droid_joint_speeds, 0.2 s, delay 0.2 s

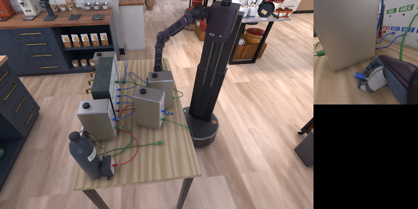R joints 28 54 -97 61 -113 -33 -121, 387 -303 870, 20 63 -75, 96 -27 3, 15, tips 15 20 104, 13 59 105, 6 36 62, -8 34 56, -18 33 50. Torso joints 911. Base. Camera 1355 203 1830, -61 -34 -71, -48 88 0

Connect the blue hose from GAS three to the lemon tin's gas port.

[0.00, 0.00, 0.00, 0.00, 0.00, 0.00, 0.00, 1.00, 0.015, 0.111, -0.050, 0.016, -0.104, -0.050, 0.000, -0.002, -0.012, 0.000, 0.000, -0.010, 0.002, 0.000, -0.007, 0.000, 0.000, 0.000, 0.00]
